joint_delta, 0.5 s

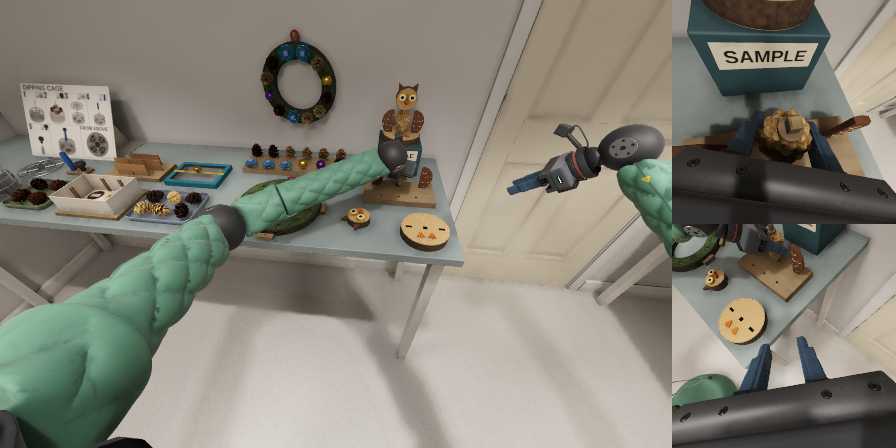R joints 36 54 -19 108 -97 79 -23, 788 -368 187, 39 55 -74, 82 -57 0, 34. L joints 64 16 -67 80 -149 61 43, 1008 -99 72, 71 -25 -66, -34 -94 -1, 55. Torso joints 640. Base. Camera 147 8 585, 73 11 -67, 15 -99 0

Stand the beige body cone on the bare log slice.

L506514508570499557524485 B500500500
